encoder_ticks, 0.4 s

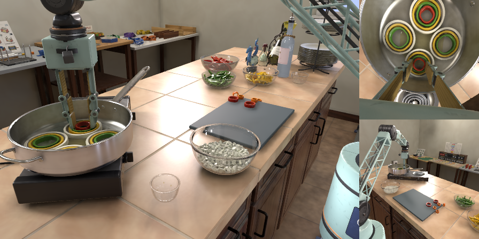R joints 56 45 65 0 70 83, 559 -789 132, 0 0 -100, 66 -75 0, 46. Torso joints 54. Base. Camera 1004 -106 493, -73 -53 -43, -59 81 0
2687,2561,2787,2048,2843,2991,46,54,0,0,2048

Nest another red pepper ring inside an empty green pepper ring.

2687,2562,2787,2048,2843,2991,62,54,0,0,2048
